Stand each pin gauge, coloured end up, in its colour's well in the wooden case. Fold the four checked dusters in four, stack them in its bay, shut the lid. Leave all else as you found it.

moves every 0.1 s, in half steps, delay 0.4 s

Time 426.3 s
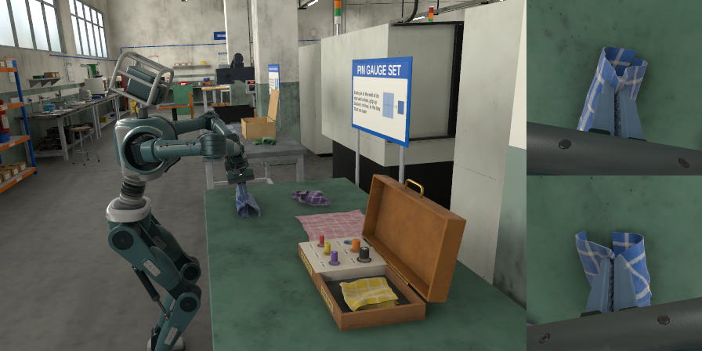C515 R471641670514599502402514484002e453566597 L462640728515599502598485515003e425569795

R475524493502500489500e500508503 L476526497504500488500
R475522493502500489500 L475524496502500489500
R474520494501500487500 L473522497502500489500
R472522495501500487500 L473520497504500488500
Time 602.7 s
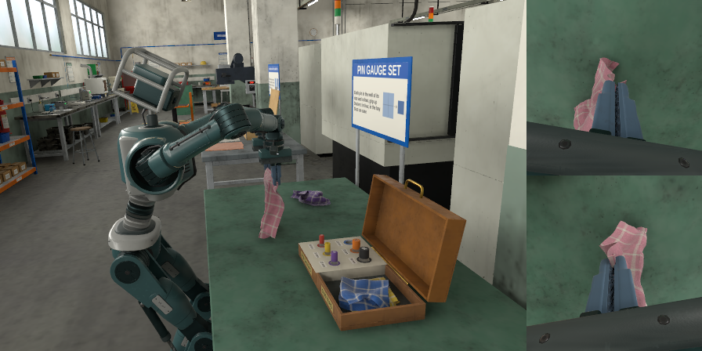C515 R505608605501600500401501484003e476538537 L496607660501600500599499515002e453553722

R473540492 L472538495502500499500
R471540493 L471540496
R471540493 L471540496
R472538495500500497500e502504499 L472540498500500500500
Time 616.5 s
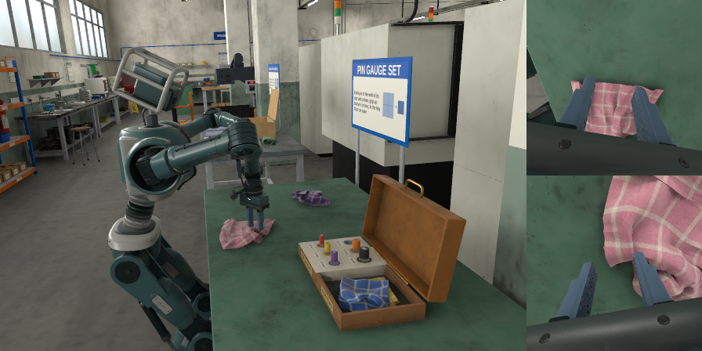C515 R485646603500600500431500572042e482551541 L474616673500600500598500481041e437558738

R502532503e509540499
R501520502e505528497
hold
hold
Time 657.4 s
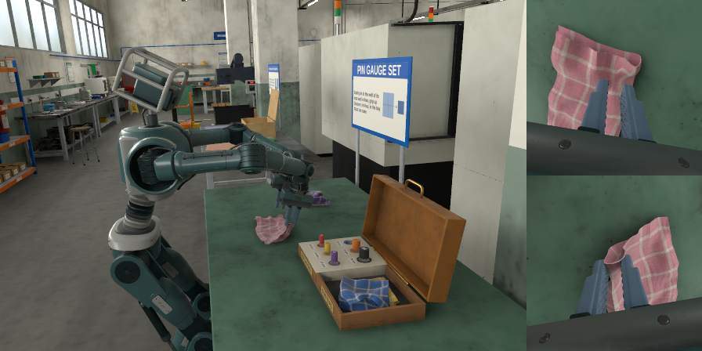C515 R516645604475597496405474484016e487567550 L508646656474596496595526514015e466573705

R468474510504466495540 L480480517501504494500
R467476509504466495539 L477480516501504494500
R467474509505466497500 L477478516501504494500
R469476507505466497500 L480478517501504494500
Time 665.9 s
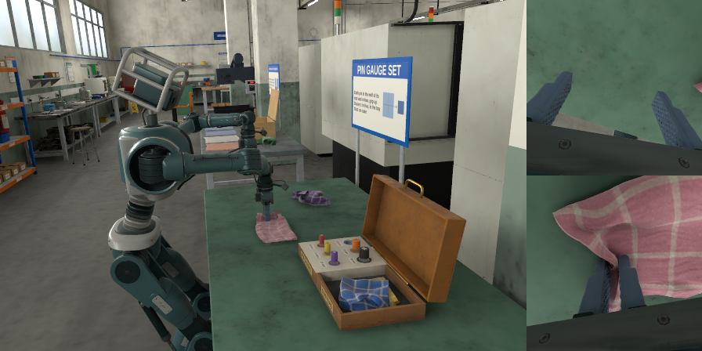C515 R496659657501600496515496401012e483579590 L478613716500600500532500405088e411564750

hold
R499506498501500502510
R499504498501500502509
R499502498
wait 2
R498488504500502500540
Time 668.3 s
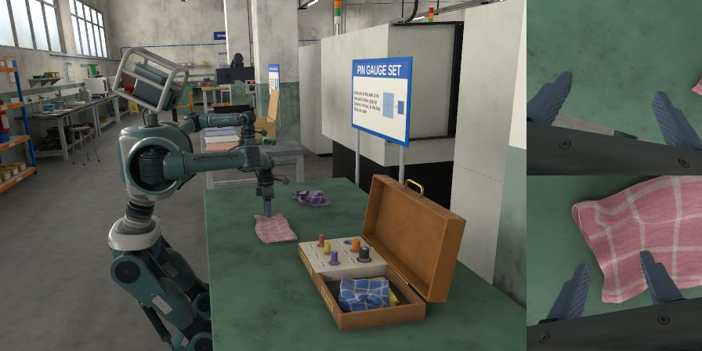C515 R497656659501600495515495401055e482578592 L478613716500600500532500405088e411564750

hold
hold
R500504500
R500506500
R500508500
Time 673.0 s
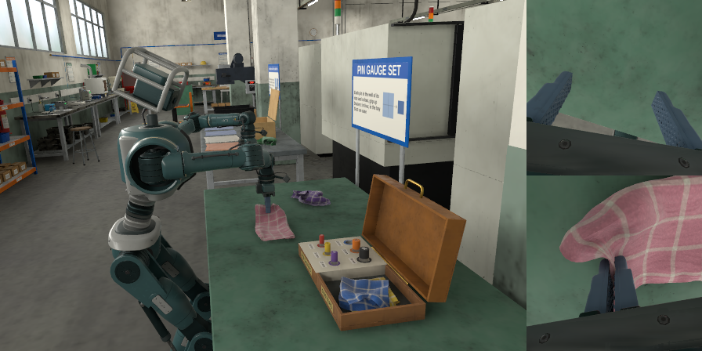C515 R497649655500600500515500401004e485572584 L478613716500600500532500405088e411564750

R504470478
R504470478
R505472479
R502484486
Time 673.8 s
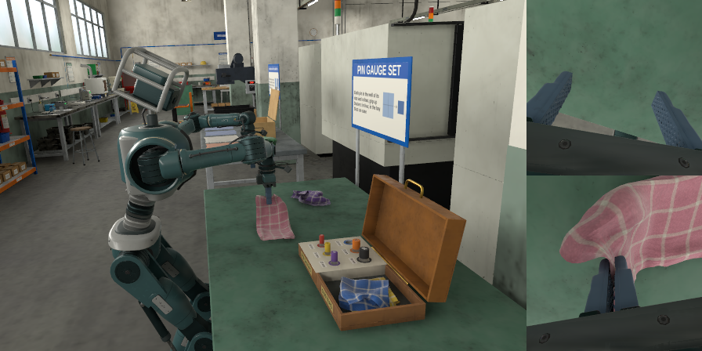C515 R499637647500600500515500401004e487565575 L478613716500600500532500405088e411564750

R504454468 L485500479501504502500
R506442457 L482498471500506500500
R506444457 L481498472500506500500
R506446459 L481500472500506500500
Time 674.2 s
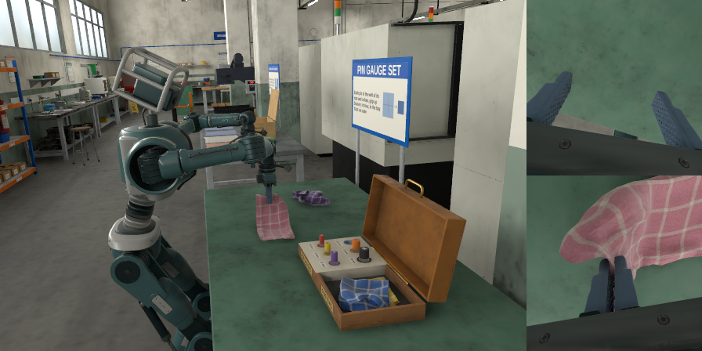C515 R499635645500600499515499401004e487564573 L477613716500600500531500405092e411564750

R506446459 L481500472500506500500
R506446459 L481500472
R505446458 L482498471500506500500
R503446459 L489498464500508500500
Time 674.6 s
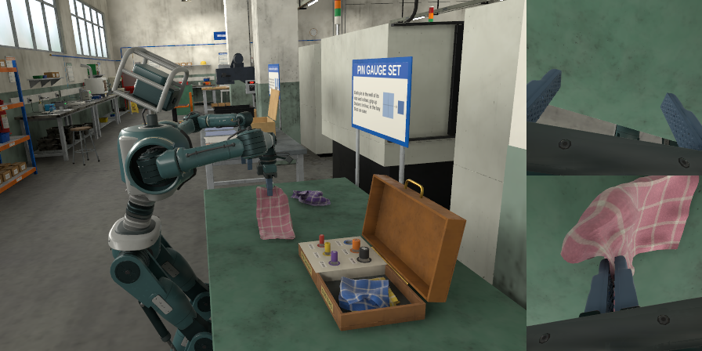C515 R500623636500600500515500401004e487558564 L473613710500600500527500404110e410564750

R501448460e488470465 L496496456498510501500e524482493
R501448463 L500494451498512501500
R501448463 L500494451500512500500
R500448461 L500494451500512500500
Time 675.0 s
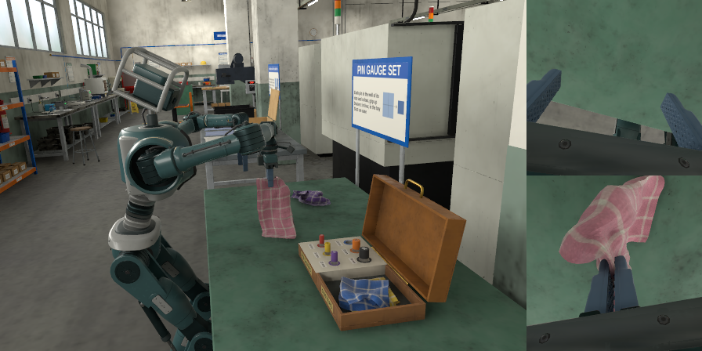C515 R501611628500600500515500401004e485552555 L469613703500600500523500403110e411564750

R500450461 L500494454500512500500
R500448461 L500494454500512500500
R499450460 L501496453499512498500
R489456459 L504498461500512493500
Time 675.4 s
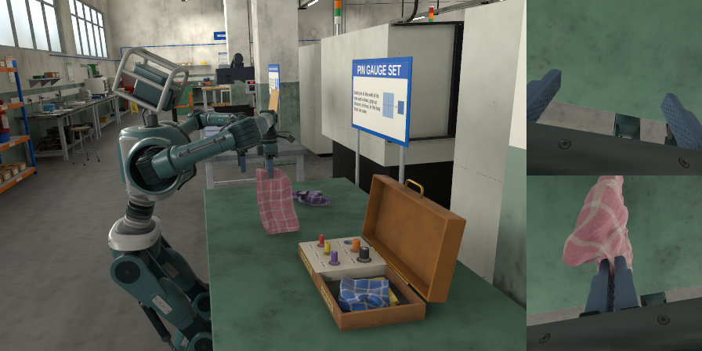C515 R501600620500600500515500401004e482547547 L469612693500600500514500401110e418560748

R477466460 L504500471500514486500
R470468460 L506500477499514481500
R469468459e477484460 L506502477498514480500
R470468457e475484461 L507502475499514481500
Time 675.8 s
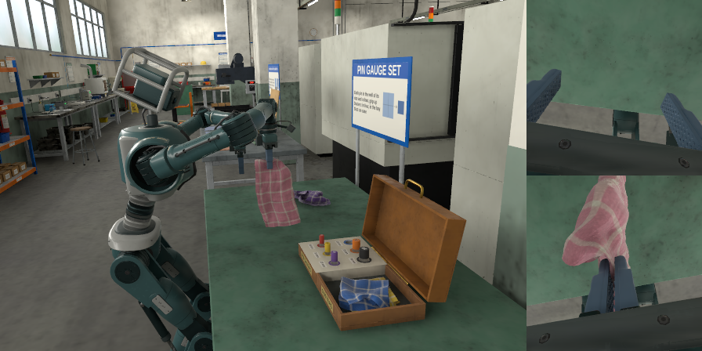C515 R499589610500600500515500401004e479544540 L469611683503600500504500400110e425558745

R470470457e476488463 L507502475499514481500
R470470460 L507502475499514481500
R471468459 L507502475499514481500
R470468457 L507500475499514481500
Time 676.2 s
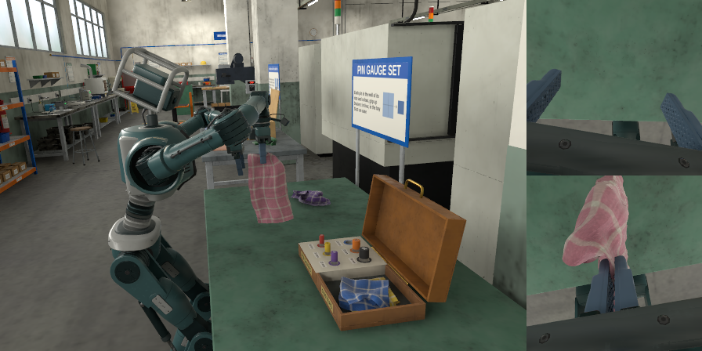C515 R493583602500600500515500401004e474541531 L470611678516599499495499400110e425558745

R472472461 L506500477497514482500
R481482477 L502500486
L501500494499504496500
R500500500
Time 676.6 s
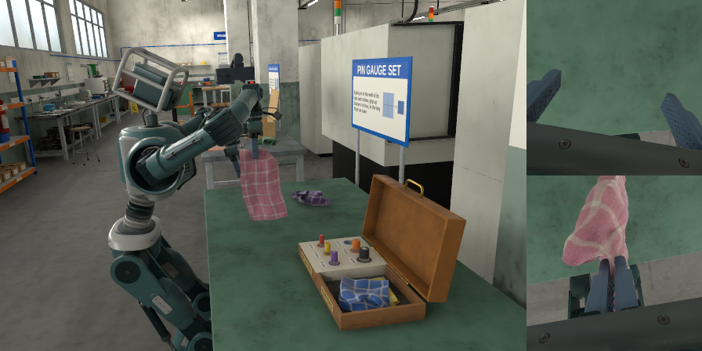C515 R487576594500600500515500401004e469539523 L472611673529596496485500401110e426558744

L500500500500500500500
hold
hold
B500499500
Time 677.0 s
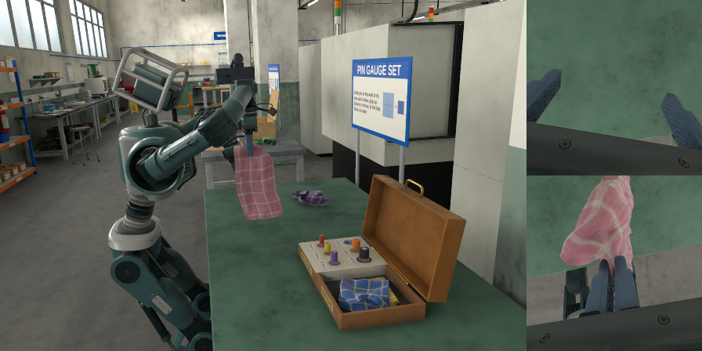C515 R484574591500600500515500401004e467539521 L472611671534594493480500402110e426559745

B500497500
B500494500
B500490500
B501486500
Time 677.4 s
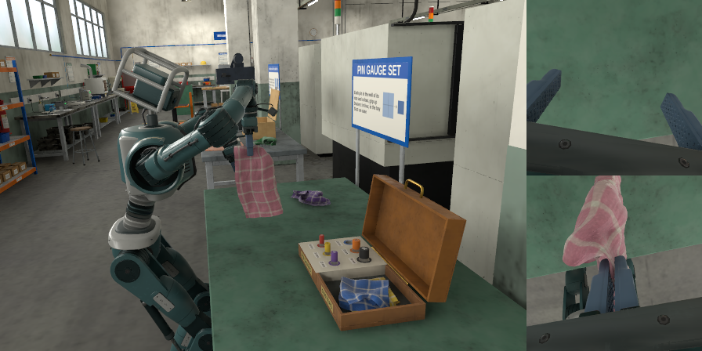C515 R485574591500600500515500401004e467539521 L472611671533594493481500402110e426559744

B501482500
B501479500
B501476500
L500500500 B501473500
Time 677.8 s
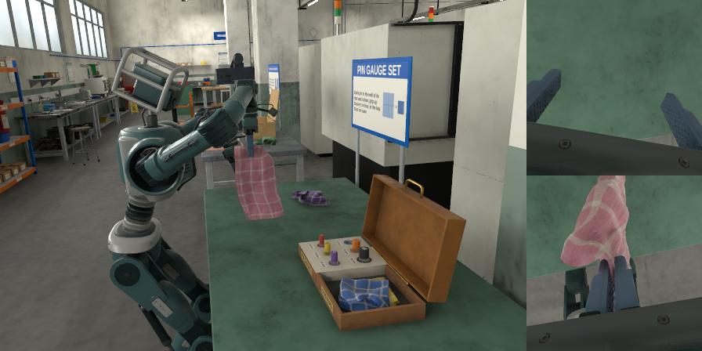C515 R485574587500600500515500401004e468539517 L473611667533594493481500402110e426559741

B501471500
B501469500
B501466500
B501464500
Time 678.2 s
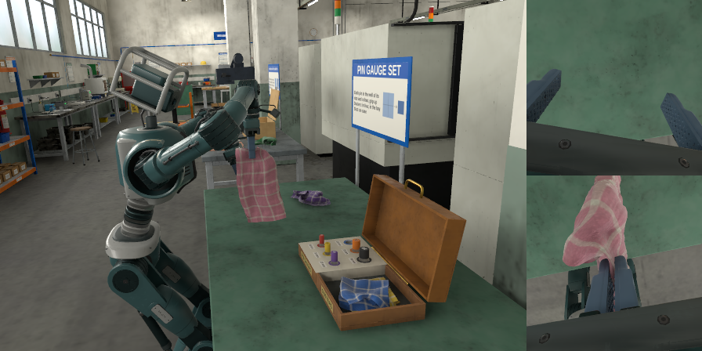C515 R487574576500600500515500401004e470539507 L475611656533594493481500402110e428559731

B501463500
B502462500
B502461500
B501460500
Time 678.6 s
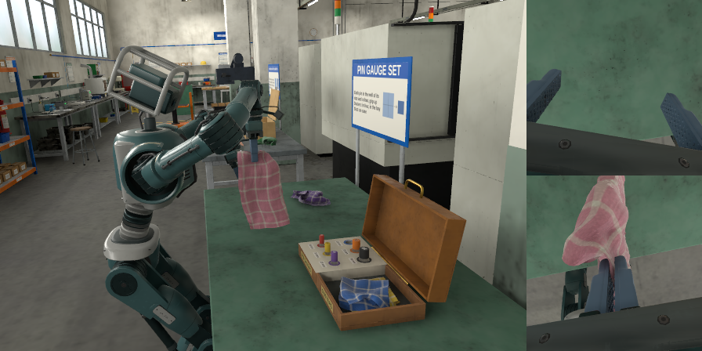C515 R489574563500600500515500401004e472539493 L477611644533594493481500402110e431559717

B501460500
B501460501
B502461501
B502461500
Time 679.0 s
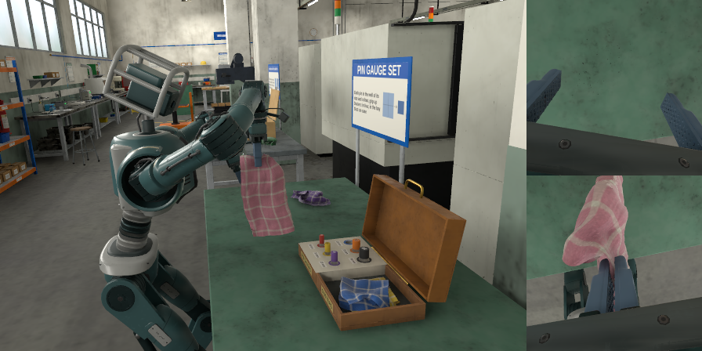C515 R492574547500600500515500401004e475539477 L480611627533594493481500402110e433559701

B501463500
B501464500
B501466500
B501468500
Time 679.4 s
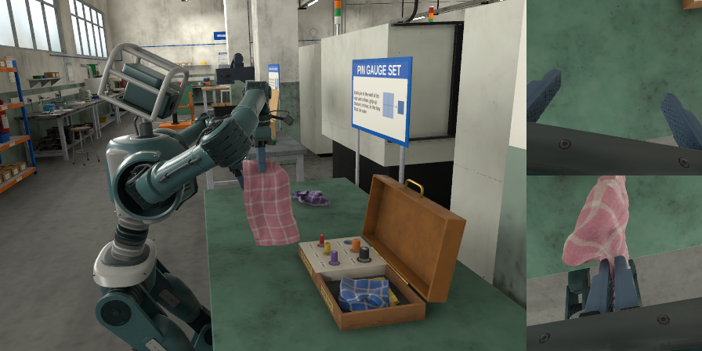C515 R495574531500600500515500401004e478539461 L483611611533594493481500402110e436559684

B501471500
B501474500
B501476500
B501479500
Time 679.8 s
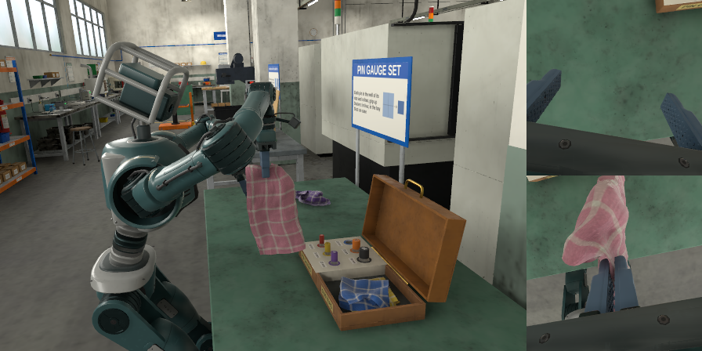C515 R498574516500600500515500401004e481539446 L485611596533594493481500402110e439559670

B501483500
B500486500
B500489500
B500493500
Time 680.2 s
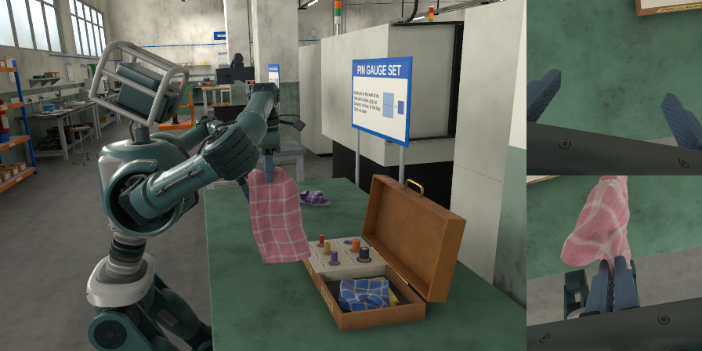C515 R500574506500600500515500401004e483539436 L487611586533594493481500402110e441559660

hold
hold
hold
hold
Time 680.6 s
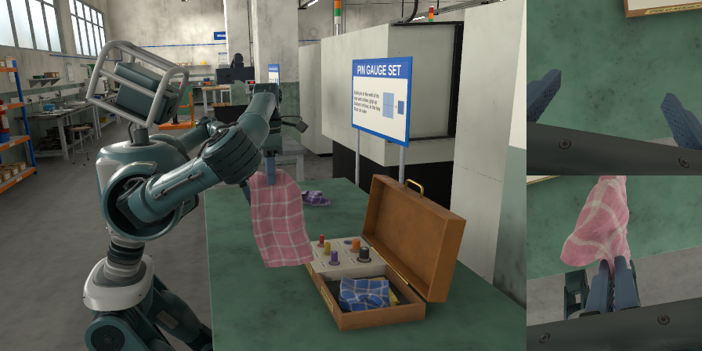C515 R500574501500600500515500401004e483539431 L488611581533594494481500402110e441559655

hold
R523500494 L503502481499504496500
R544502489 L504502461497508492500
R554502487 L506504449497508492500
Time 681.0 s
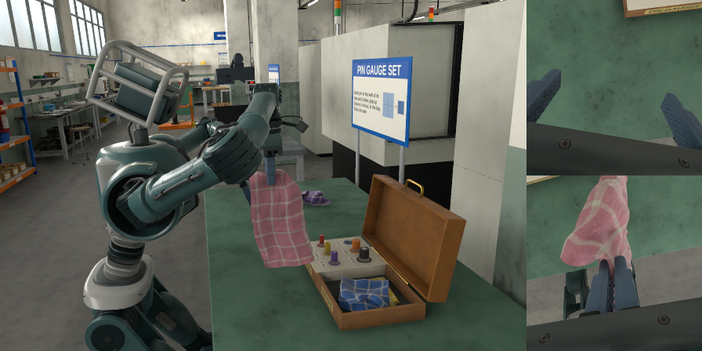C515 R500574501500600500515500401004e483539431 L488611582533594493481500402110e441559655

R554502487500502500500 L507504451496508491500
R554502489 L506504452496508491500
R554502489 L506502452496508491500
R554502487e506500508 L506502452496510491500
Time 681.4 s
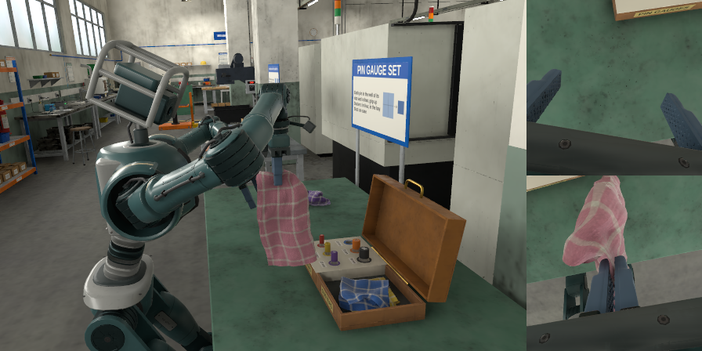C515 R508575499499600500515500401004e485541432 L489612575537593491477499403110e447558652

R554502487e500490507 L506504452496510491500
R552500488500502497500e500488510 L506504452496508491500
R552500488e502490513 L506504452498508490500
R555502488 L506504452499510491500
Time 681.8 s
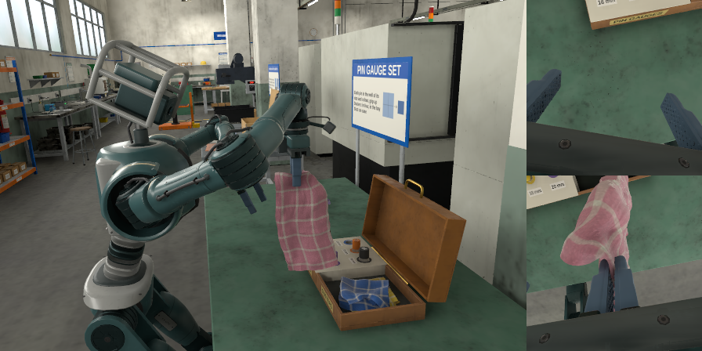C515 R521575496499600500514500401004e487542433 L490612564543589485470498405110e455557647

R555500488 L506502452497510492500e535494466
R554502487 L506502452496508491500e534494464
R552502488 L506502452496508491500
R552502488500502500500 L506504452496508491500
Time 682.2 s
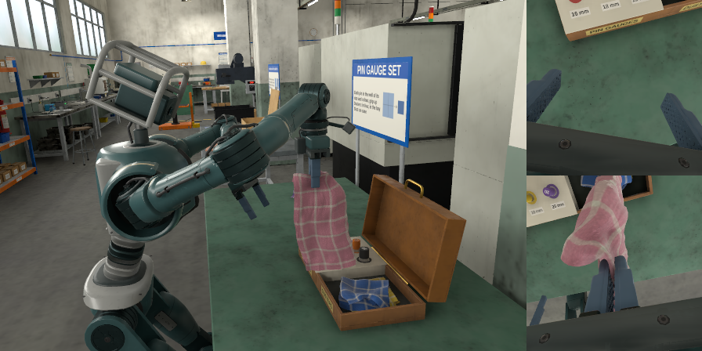C515 R530575493500600500514500401004e487541436 L491613555547586481464499407110e463557640

R554502489 L506502452496508491500
R554502487 L506502452496510491500
R554502487 L506502452496510491500
R552502488 L506504452496508491500
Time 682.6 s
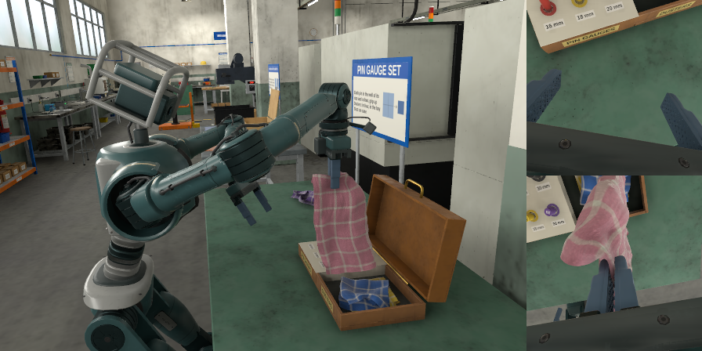C515 R542576490499600500513500401004e490542441 L492614544551582476459499409110e470556632

R554502489500502497500 L506502452496508491500
R555502488 L506502452498508490500
R551500489 L503502456499508491500
R531502493 L502502472498506494500
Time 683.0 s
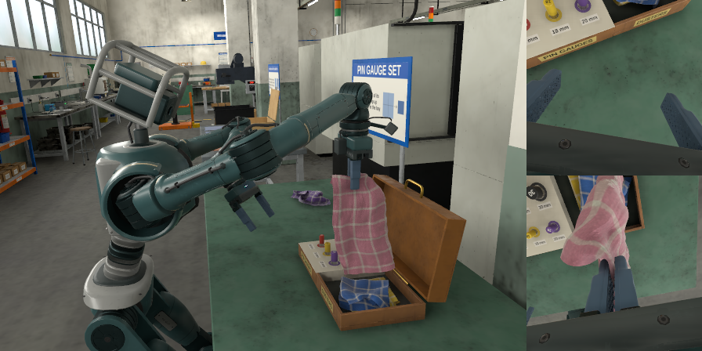C515 R554576487499600500513500401004e494543448 L493614533555578469452499412110e476558624

hold
hold
hold
L500500500
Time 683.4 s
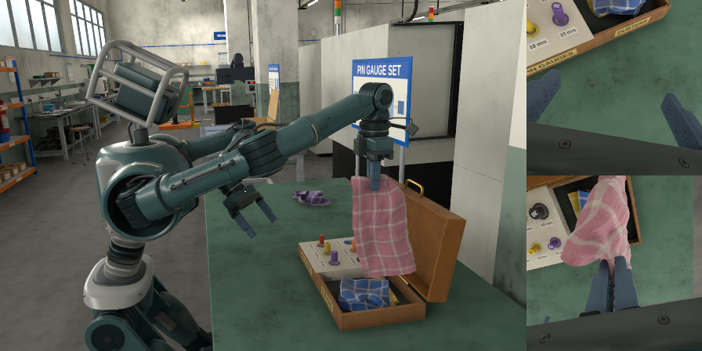C515 R563577485500600500512500401004e497544457 L493615526557574466448501414110e481559616

hold
hold
hold
hold
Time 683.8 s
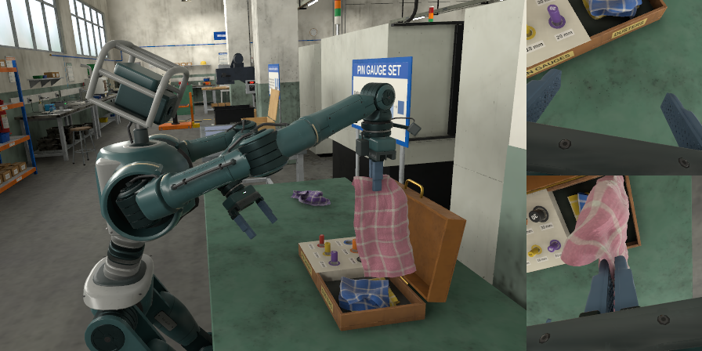C515 R563577485500600500512500401004e497544456 L493615526558574465448500415110e481559616

hold
hold
hold
hold
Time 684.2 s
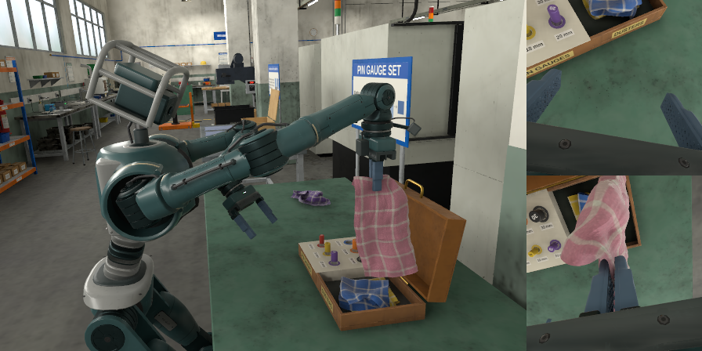C515 R563577485500600500512500401004e497544456 L493615526558574465448500415110e481559616

hold
hold
hold
hold
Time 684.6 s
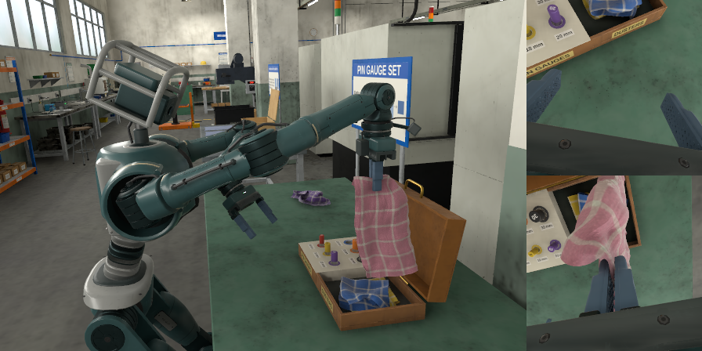C515 R563577485500600500512500401004e497544456 L493615526558574465448500415110e481559616

hold
hold
R492512499
R482524498
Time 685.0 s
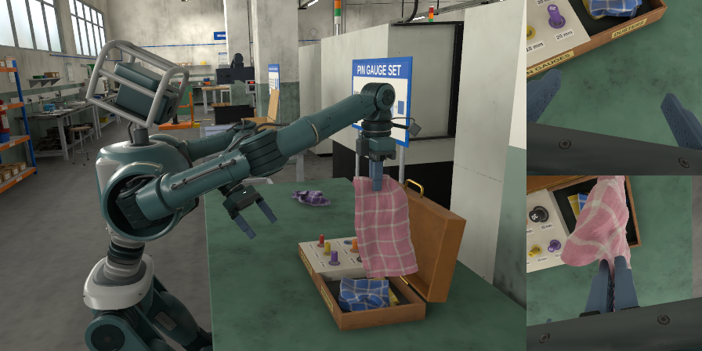C515 R563577485500600500512500401004e497544456 L493615526558574465448500415110e481559616

R478532496501498502500
R479532498
R480532499500498500500
R479530498500498500500
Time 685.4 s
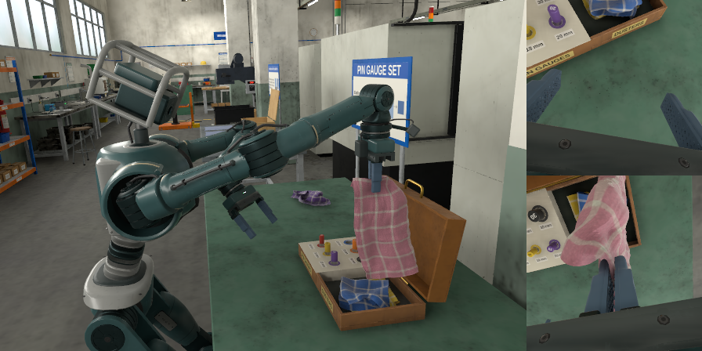C515 R561579485500600500512500401004e496545453 L493615526558574465448500415110e481559616

R479530498500498500500
R480530499500498500500
R487530506
R494530512
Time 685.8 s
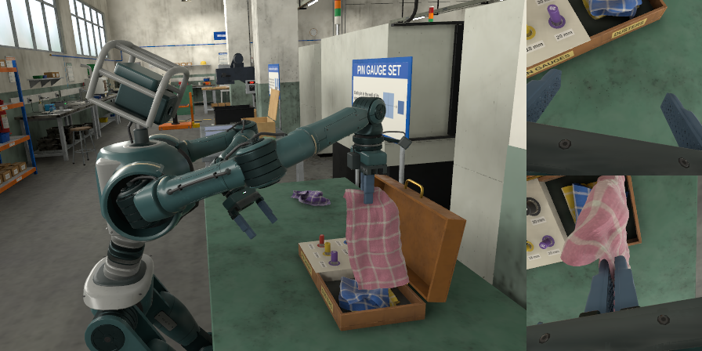C515 R556586485500600500513500401004e495548445 L493615526558574465448500415110e481559616

R500530517e505504507
R501528519
R500526522
R499528523
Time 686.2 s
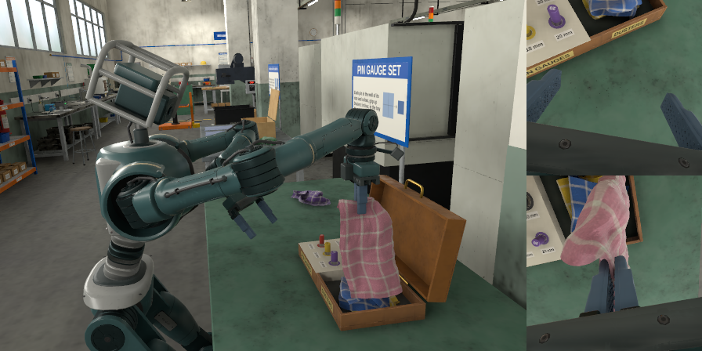C515 R554593486500600500514500401004e494550442 L493615526558574465448500414110e481559616

R500528524
R501528526
R499526527
R499526527
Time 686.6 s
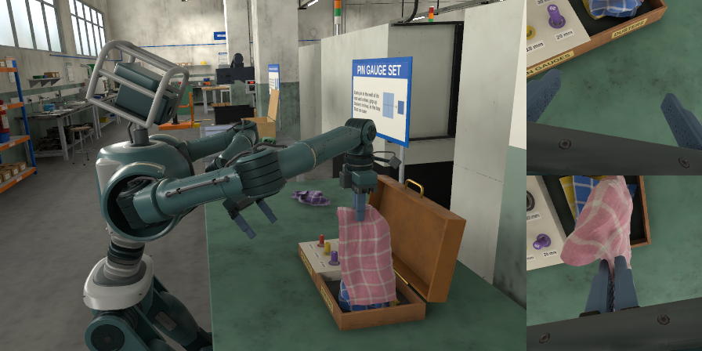C515 R554598490500600500514500401004e496552443 L493615526558574465448500414110e481559616

R501528526
R501528526
R501528526
R501530529
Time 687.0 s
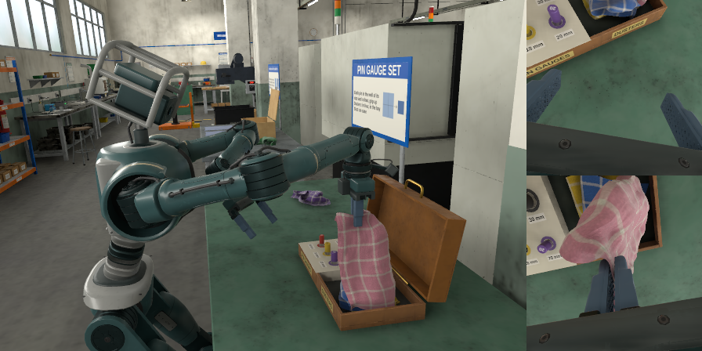C515 R554605496500600500515500401004e498554446 L493615526558574465448500415110e481559616

R501530529
R501530529
R502530528
R502530528
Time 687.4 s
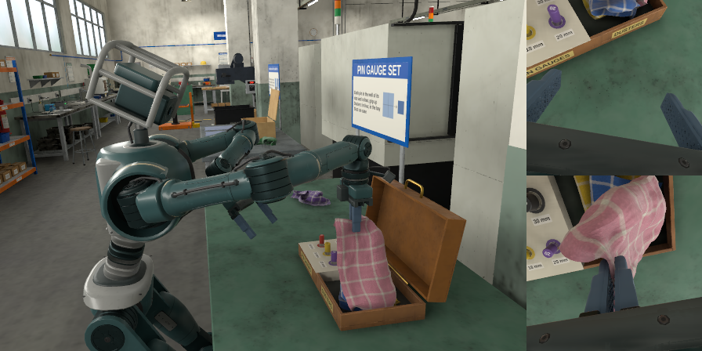C515 R554610501500600500515500401004e499556450 L493615525558574465448500415110e481559616

R501530526
R500528524
R500528524501500502500
R500528524
